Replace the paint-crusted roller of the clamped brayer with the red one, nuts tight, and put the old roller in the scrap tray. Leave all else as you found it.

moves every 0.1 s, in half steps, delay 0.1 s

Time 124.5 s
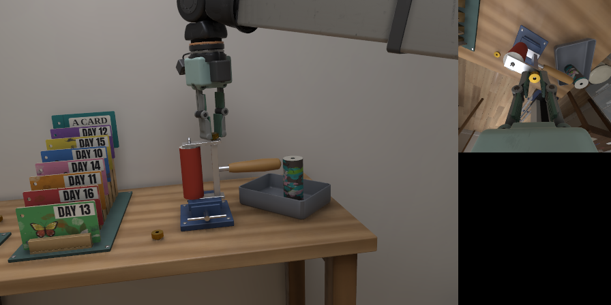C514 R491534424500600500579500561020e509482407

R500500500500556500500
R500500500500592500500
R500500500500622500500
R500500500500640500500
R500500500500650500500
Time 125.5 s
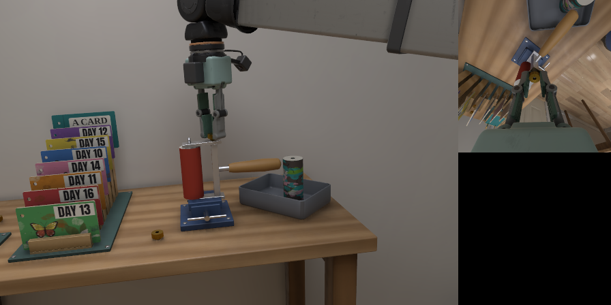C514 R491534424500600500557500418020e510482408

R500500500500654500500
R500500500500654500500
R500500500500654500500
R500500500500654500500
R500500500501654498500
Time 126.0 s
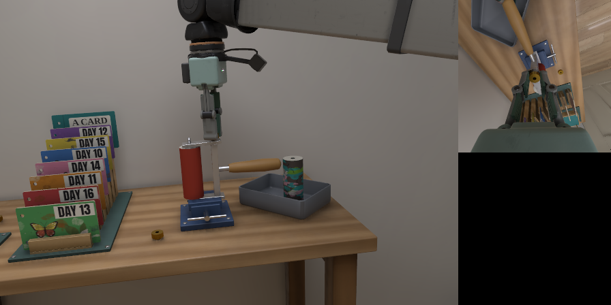C514 R491534424500600500458500409020e510482408

R500500500501654498500
R500500500500654500500
R500500500500654500500
R500500500500656500500
R500500500500656500500
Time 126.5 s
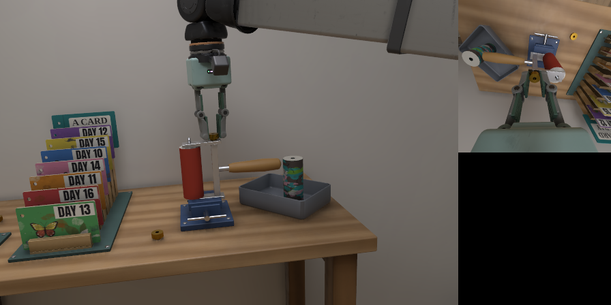C514 R491534424500600500400500491020e509482408

R500500500500654500500
R500500500500654500500
R500500500500654500500
R500500500500654500500
R500502500500654500500
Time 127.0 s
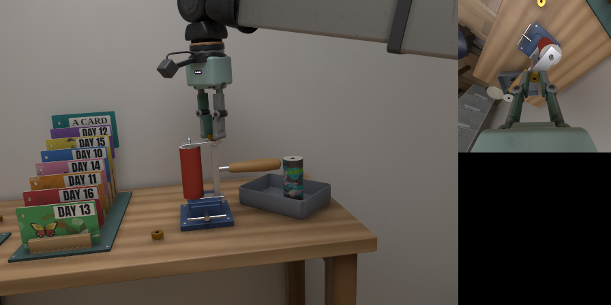C514 R491534424500600500442500581020e510482408

R500502500500654500500
R500502500500652500500
R500502500500634500500
R500500500500610500500
R500500500500574500500
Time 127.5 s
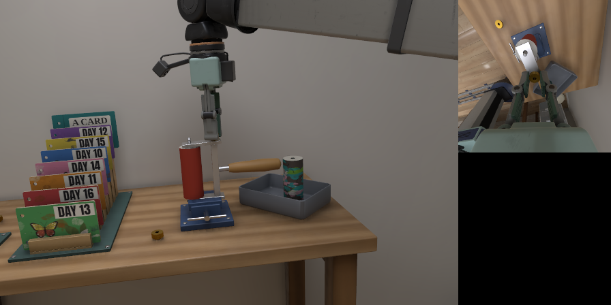C514 R491534424500600500532500595020e510482408

hold
hold
hold
hold
hold
R500500500500500500510
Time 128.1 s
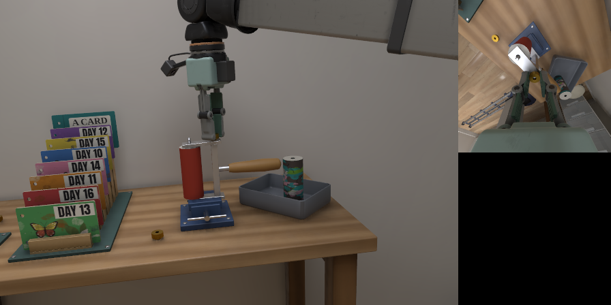C514 R491534424500600500549500587020e510482407

hold
hold
hold
R500500500500496500500
R500500500500478500500
R500500500500454500500
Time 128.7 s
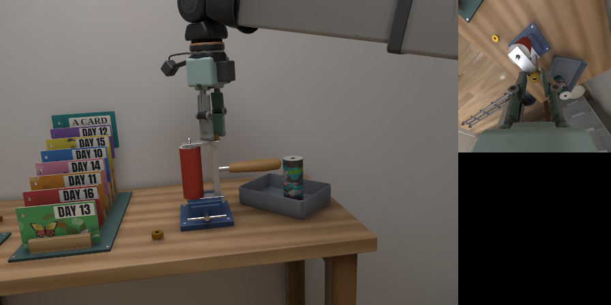C514 R491534424500600500548500588030e510482407

R500500500500420500500
R500500500500392500500
R500500500500372500500
R500500500500364500500
R500500500500360500500
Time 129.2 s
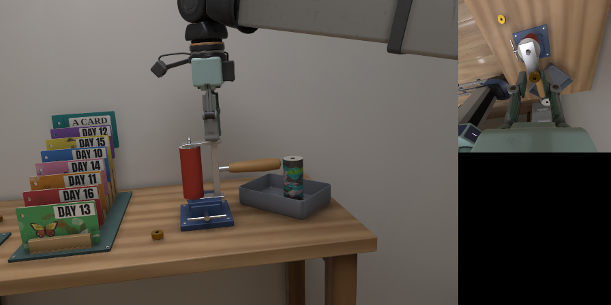C514 R491534424500600500489500599030e510482407

R500500500500358500500
R500500500500358500500
R500500500500362500500
R500500500500380500500
R500500500500402500500
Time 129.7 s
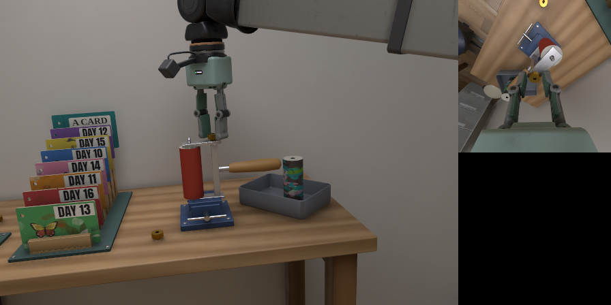C514 R491534424500600500413500549030e510482407

R500500500500438500500
R500500500500466500500
hold
hold
hold
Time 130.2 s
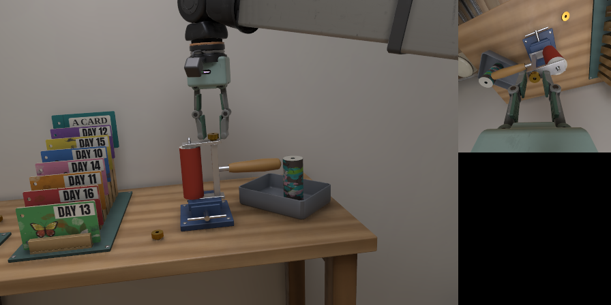C514 R491534424500600500401500516030e510482407

hold
R500500500500500500470
hold
hold
hold
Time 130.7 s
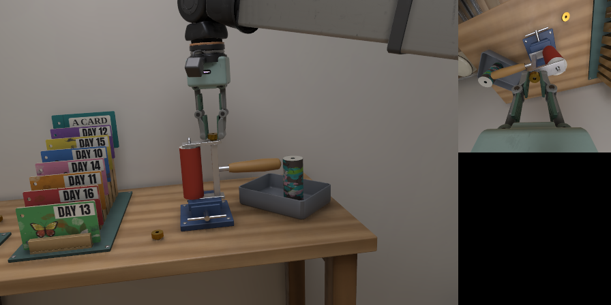C514 R491534424500600500401500515020e510482407

R500500500500504500500
R500500500500520500500
R500500500500542500500
R500500500500574500500
R500500500500600500500
R500502500500618500500
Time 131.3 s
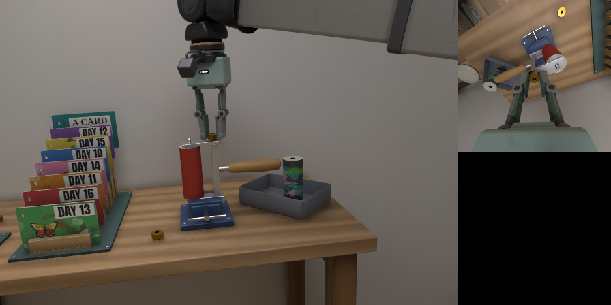C514 R491534424500600500408500539020e510482407

R500502500500626500500
R500502500500630500500
R500502500500632500500
R500502500500632500500
R500502500500628500500
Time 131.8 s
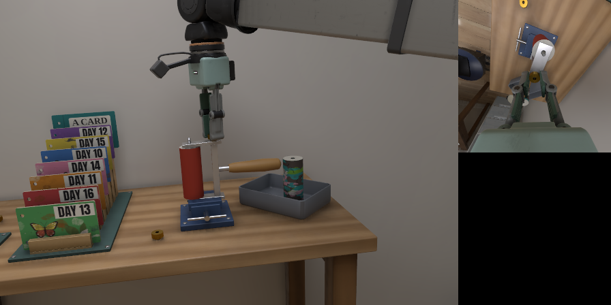C514 R491534424500600500469500595020e510482407

R500502500500612500500
R500502500500590500500
R500502500500558500500
hold
hold
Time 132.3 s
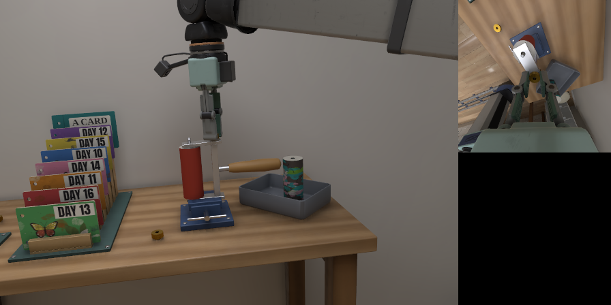C514 R491534424500600500532500595020e509482407

hold
hold
hold
R500502500500500500514
hold
hold
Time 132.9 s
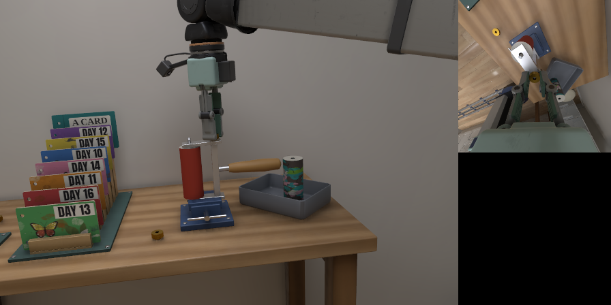C514 R491534424500600500536500593024e509482407

hold
R500492500
R500480500
R495464498500492500500
R489452491500482500500
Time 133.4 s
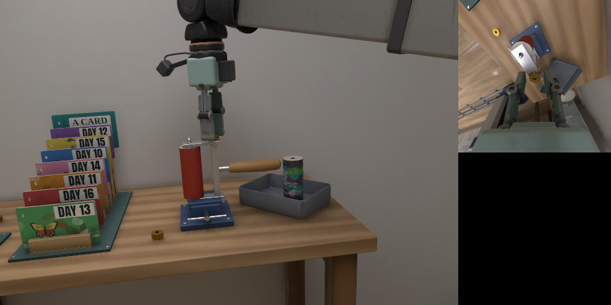C514 R491533424500600500535500594034e509480407

R477452483500468500500
R467462472500458500500
R458478466500450500500
R450490460500448500500
R449502462500448500500
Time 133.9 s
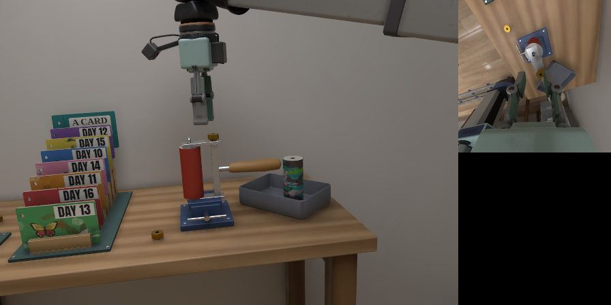C514 R486526420500600500516500599034e505474404

R453512464500448500500
R456524467500448500500
R463534470500446500500
R466542474500446500500
R469548475500446500500
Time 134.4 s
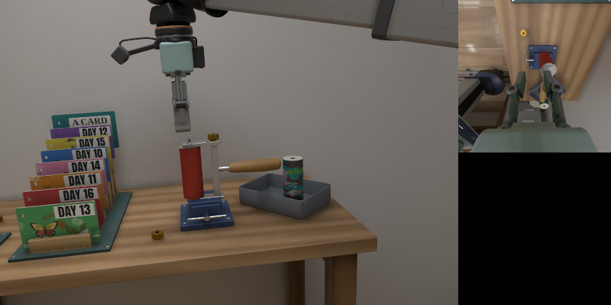C514 R477528413500600500480500598034e497476398

R471550476500448500500
R474554480500448500500
R476558480500448500500
R476562480500448500500
R478562481500448500500
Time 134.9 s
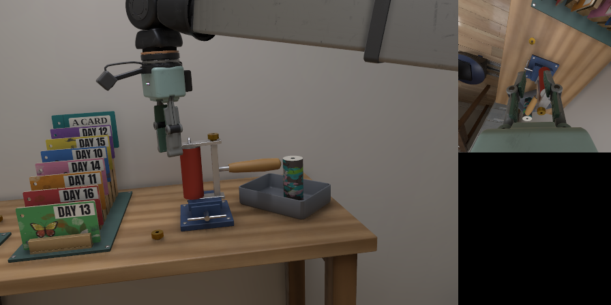C514 R471539408500600500444500583034e491487394

R478564481500446500500
R479566484498446499500
R481566485500446500500
R481568485500448500500
R481568485500448500500
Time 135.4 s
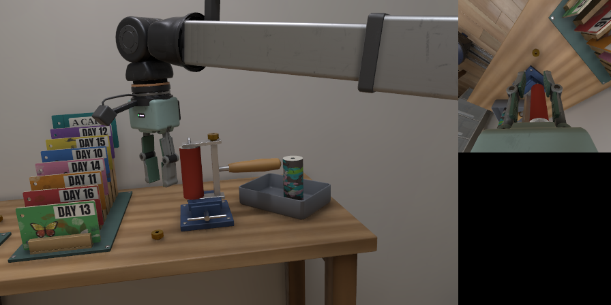C514 R467551405500600500420500560034e488497391

R482562486500454500500
R487554490500464500500
R492538494500478500500
R497522497
R498512499
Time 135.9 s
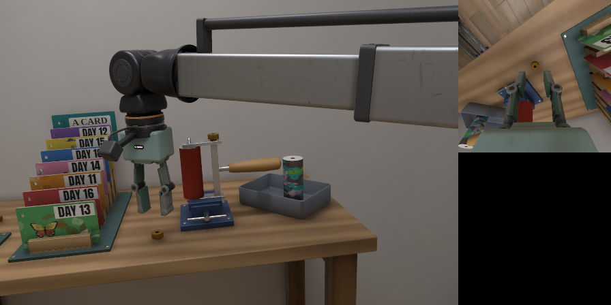C514 R464562403500600500406500535034e485507389

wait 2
R500500500
hold
R500504500
R500516500
R500530500
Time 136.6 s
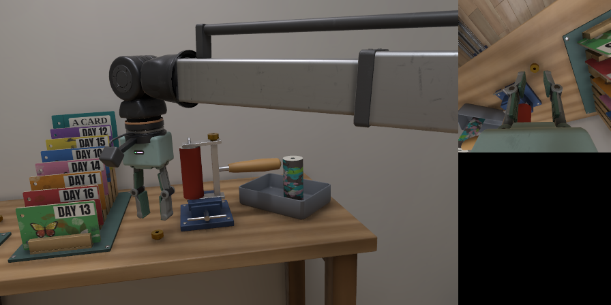C514 R464564403500600500406500533034e485509389

R500546500
R500550500
R500544500
R500532500
hold
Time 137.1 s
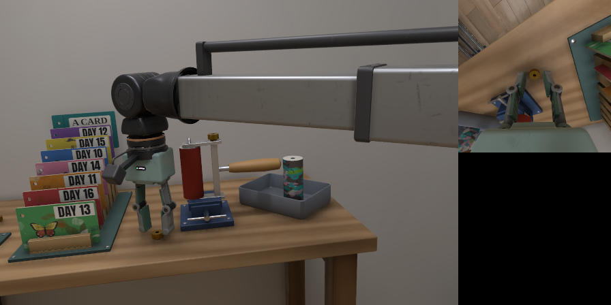C514 R464572403500600500406500533034e485516389

hold
hold
hold
R500500500500498500466
hold
hold
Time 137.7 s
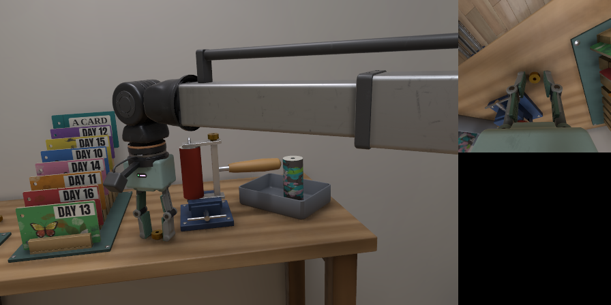C514 R464574403500600500405500533026e485517389

hold
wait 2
R500498500
R500488500500496500500
R502472501500490500500
R503448503500476500500
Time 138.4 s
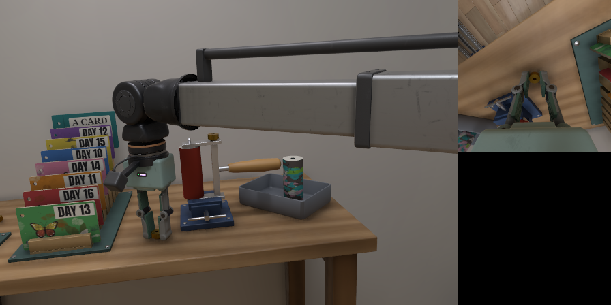C514 R464572403500600500405500531020e485516389

R504430506500464500500
R506418507500454500500
R506412507500450500500
R506410507500448500500
R506410507498446499500
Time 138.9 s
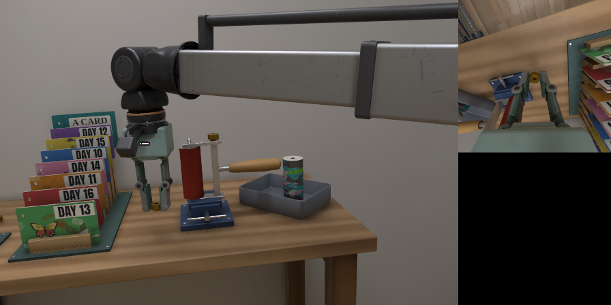C514 R465557404500600500400500502020e486502390

R505412509498446499500
R507414510500446500500
R508414510500448500500
R512418512500448500500
R512420516500448500500
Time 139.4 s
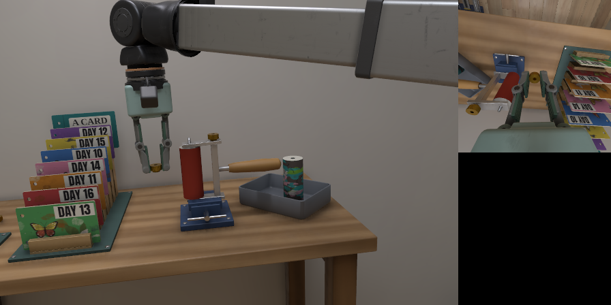C514 R466540406500600500406500467020e487487392

R515426520500446500500
R518432523500446500500
R524442530500446500500
R532460541500448500500
R541478551500448500500
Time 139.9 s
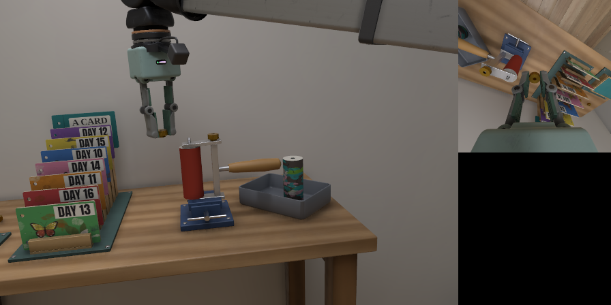C514 R470527411500600500424500435020e491475397

R546498558500448500500
R547514561500448500500
R537526549501458498500
R528530536501470498500
R515522520501482498500
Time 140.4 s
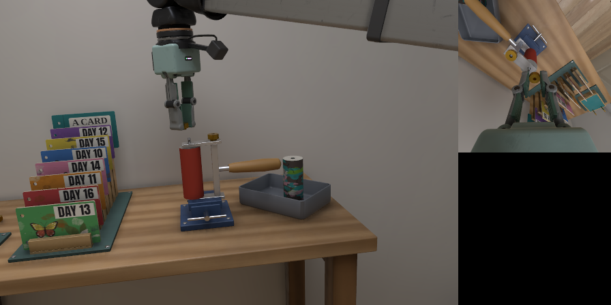C514 R478529421500600500448500415020e498477406

hold
hold
hold
hold
R500506500
R502510501
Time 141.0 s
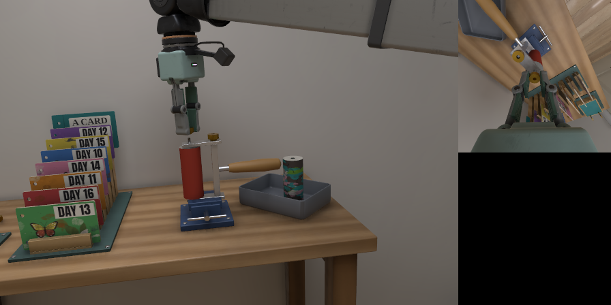C514 R479531422500600500451500413020e498479407

R502516501
R500518500
R500518500
R500516500500504500500
R500512500500522500500
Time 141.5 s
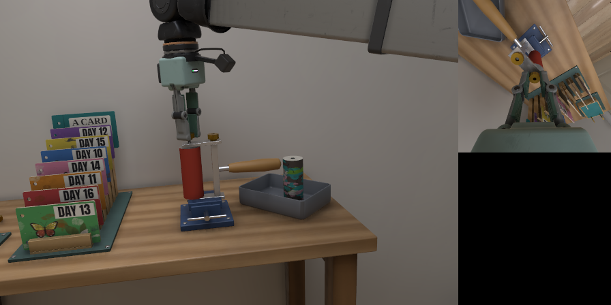C514 R479534422500600500451500413020e498482407

R500506500500546500500
R500504500500580500500
R500504500500610500500
R500504500500630500500
R500504500500640500500
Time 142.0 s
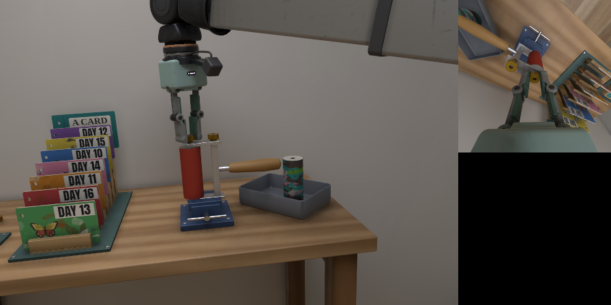C514 R479534422500600500414500449020e498482407

R500504500500642500500
R500504500500644500500
R500504500500644500500
R500504500502644501500
R500504500502644501500
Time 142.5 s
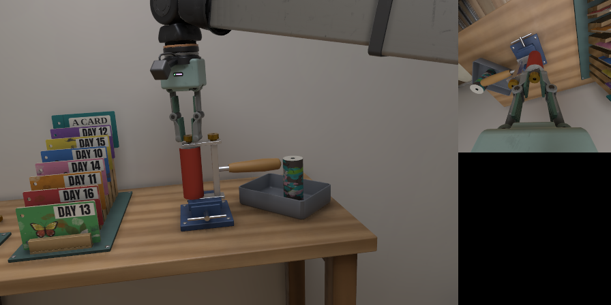C514 R479534422500600500409500541020e499482407

R500504500500646500500
R500504500500646500500
R500504500500646500500
R500504500500644500500
R500504500500640500500
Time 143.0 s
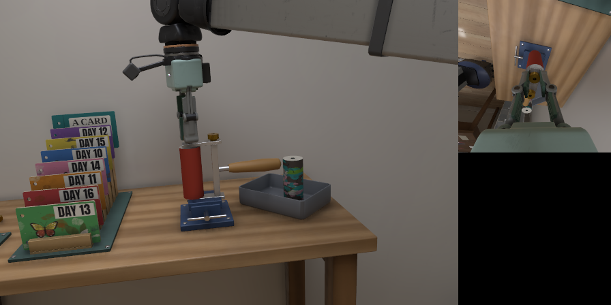C514 R479534422500600500483500599020e499482407

R500504500500624500500
R500504500500600500500
R500502500500564500500
R500502500500534500500
hold
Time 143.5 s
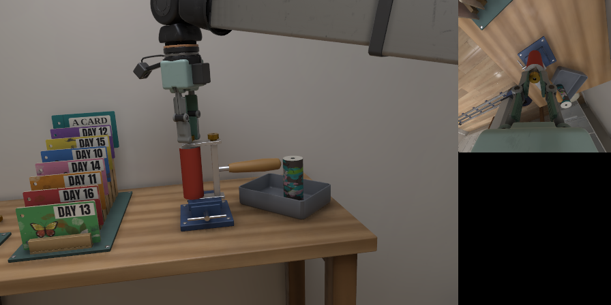C514 R479534422500600500543500590020e499482407

hold
hold
hold
R500504500500500500510
hold
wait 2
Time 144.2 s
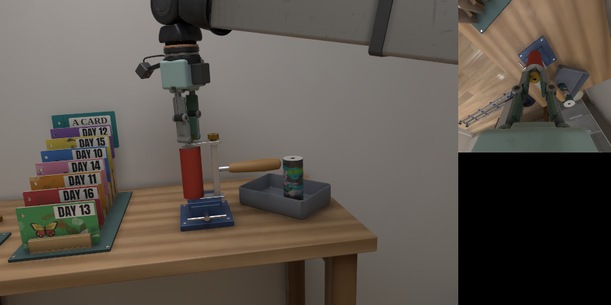C514 R479535422500600500545500589026e499482407

R500498500500496500500
R500498500500474500500
R500498500500446500500
R500500500500408500500
R500500500500380500500
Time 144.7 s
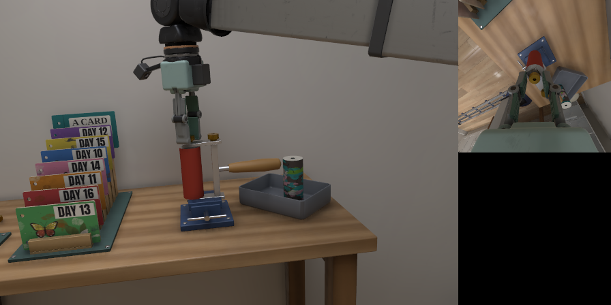C514 R479535422500600500530500595030e499482407

R500500500500360500500
R500500500500352500500
R500500500500348500500
R500500500500346500500
R500498500500346500500
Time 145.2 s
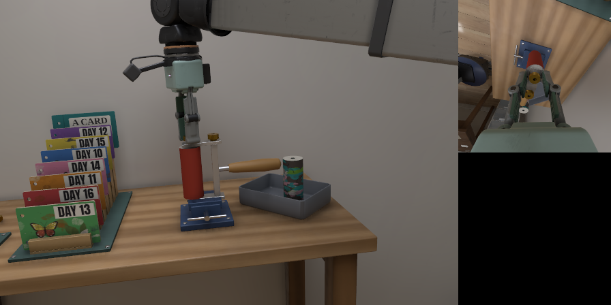C514 R479535422500600500441500580030e499482407

R500498500500346500500
R500498500500346500500
R500500500500346500500
R500500500500346500500
R500500500500346500500
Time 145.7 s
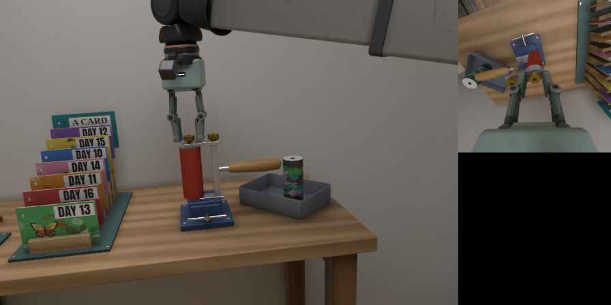C514 R479534422500600500401500489030e499482407

R500500500500346500500
R500500500501346498500
R500500500501346498500
R500500500500346500500
R500500500500344500500
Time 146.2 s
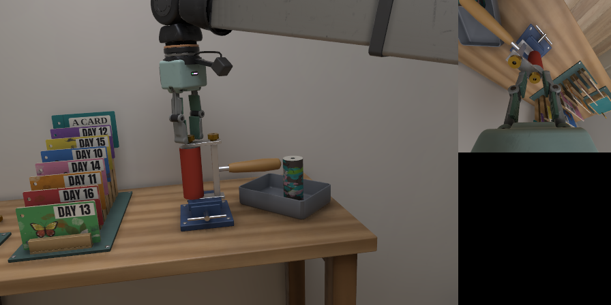C514 R479534422500600500459500409030e499482407

R500500500500344500500
R500500500500346500500
R500498500500346500500
R500498500500346500500
R500498500500346500500
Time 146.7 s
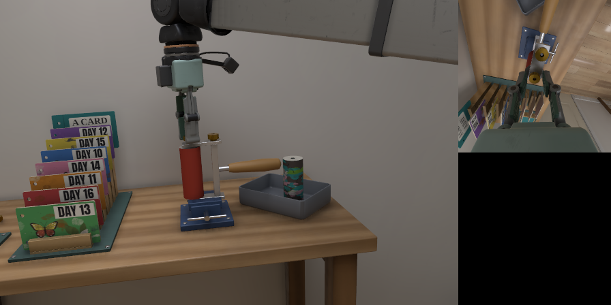C514 R479534422500600500558500418030e499482407

R500500500500346500500
R500500500500346500500
R500500500500346500500
R500500500500350500500
R500500500500366500500
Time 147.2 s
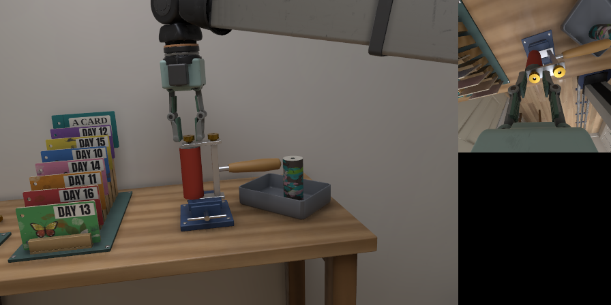C514 R479534422500600500600500509030e499482407

R500500500500390500500
R500500500500426500500
hold
hold
hold
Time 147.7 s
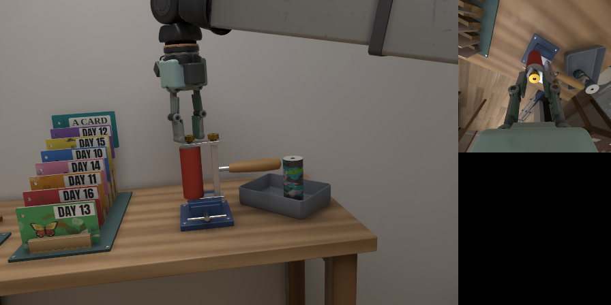C514 R479534422500600500577500563030e499482407

hold
hold
R500500500500500500470
hold
hold
hold
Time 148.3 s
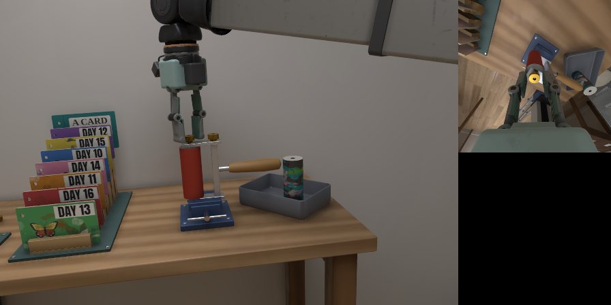C514 R479534422500600500577500564020e499482407

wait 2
R500500500500504500500
R500500500500526500500
R500500500500554500500
R500500500500592500500
R500500500500622500500
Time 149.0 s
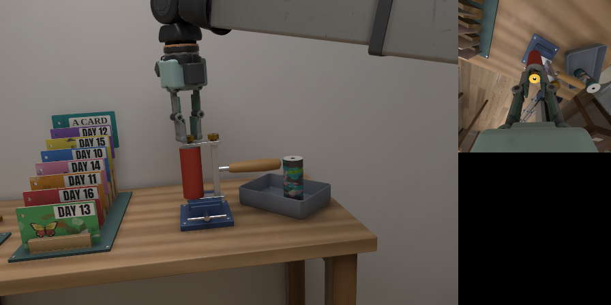C514 R479534422500600500586500551020e499482407

R500500500500640500500
R500500500500650500500
R500500500500652500500
R500500500500654500500
R500500500500654500500
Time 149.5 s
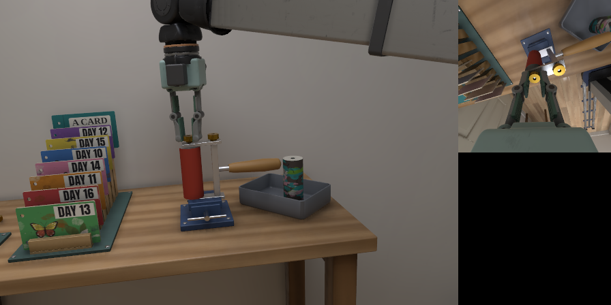C514 R479534422500600500592500460020e499482407

R500500500500654500500
R500500500500654500500
R500500500500654500500
R500500500500654500500
R500500500500654500500
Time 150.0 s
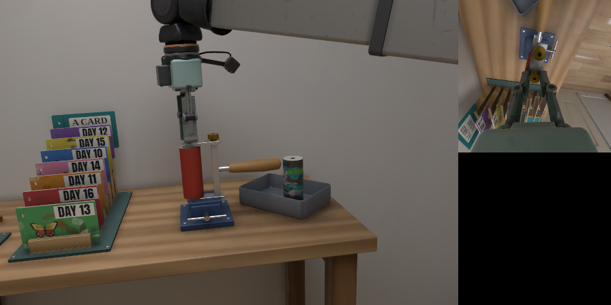C514 R479534422500600500512500401020e499482407

R500500500500654500500
R500500500500654500500
R500500500500656500500
R500500500500656500500
R500500500500654500500
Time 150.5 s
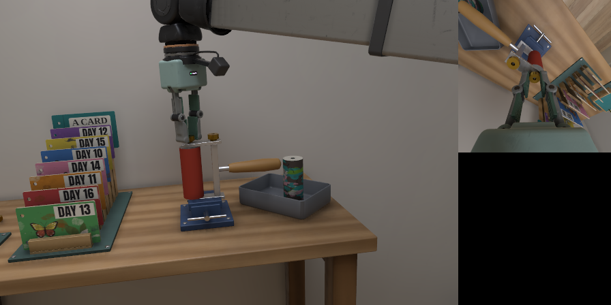C514 R479534422500600500420500439020e499482407

R500500500500654500500
R500500500500654500500
R500500500500654500500
R500502500500654500500
R500502500500654500500
